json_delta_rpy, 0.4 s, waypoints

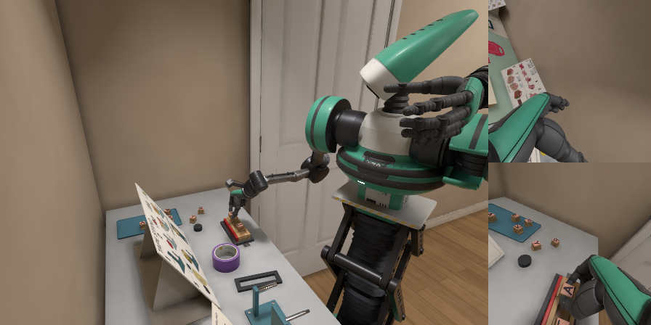R 231 -479 75, 26 -12 -96, -42 -91 0, 9, tips 16 29 124, 16 60 125, 7 45 62, -10 43 56, -22 41 51. L 426 130 635, 54 -84 -9, -82 -55 18, 96, tips 15 12 123, 21 -106 124, 4 -106 125, -13 -107 122, -28 -104 102. Base. Camera 929 277 718, -66 -65 -38, -70 72 -1

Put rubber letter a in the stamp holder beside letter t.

{"right": {"position": {"x": -5.8, "y": 2.2, "z": -5.1}, "rotation": {"roll": -0.1, "pitch": -0.1, "yaw": 0.1}, "grip": 0.00, "thumb": {"thumb_x": 1.4, "thumb_y": 17.1, "thumb_z": -5.1}, "index": {"index_x": 3.1, "index_y": -15.0, "index_z": -5.1}, "middle": {"middle_x": 0.0, "middle_y": 0.1, "middle_z": 0.0}, "ring": {"ring_x": -0.1, "ring_y": -0.6, "ring_z": 0.2}, "little": {"little_x": 0.3, "little_y": 0.0, "little_z": 0.0}}, "left": {"position": {"x": 0.0, "y": 0.5, "z": -0.8}, "rotation": {"roll": 0.0, "pitch": 0.1, "yaw": 0.1}}, "base": {"forward": 0.3, "left": 0.2, "turn_left": 0.0}}
